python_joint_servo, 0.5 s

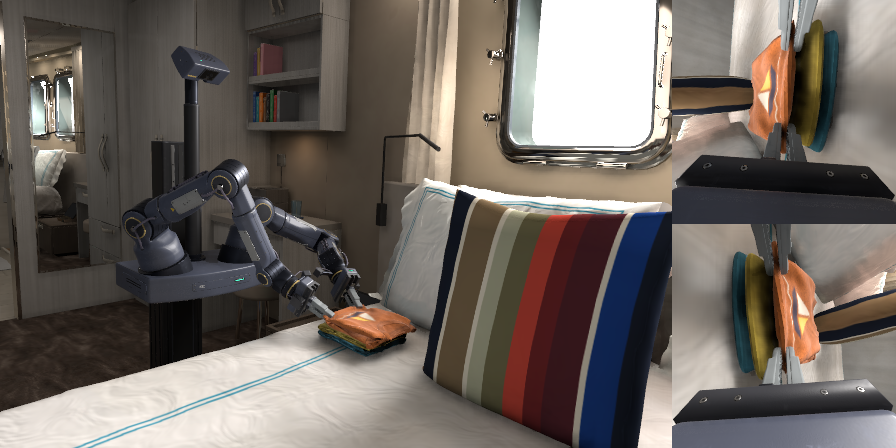R joints -28 73 3 101 -159 51 72, 548 123 61, 81 35 -48, 50 3 87, 6. L joints 81 95 74 117 -151 36 -41, 542 249 61, 84 -26 -48, -50 -3 -86, 7. Torso joints 418. Base. Camera 1558 -845 548, -71 69 -15, 69 72 3
right.servo_j([-0.497, 1.282, 0.049, 1.755, -2.775, 0.887, 1.253])
right.gripper.move(0.006)
left.servo_j([1.417, 1.654, 1.293, 2.041, -2.638, 0.626, -0.711])
left.gripper.move(0.007)
torso.move(0.418)
base.move(0.000, 0.000, 0.000)

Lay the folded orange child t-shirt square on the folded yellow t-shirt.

right.servo_j([-0.521, 1.284, 0.045, 1.799, -2.767, 0.930, 1.277])
right.gripper.move(0.000)
left.servo_j([1.459, 1.662, 1.281, 2.084, -2.660, 0.630, -0.710])
left.gripper.move(0.005)
torso.move(0.417)
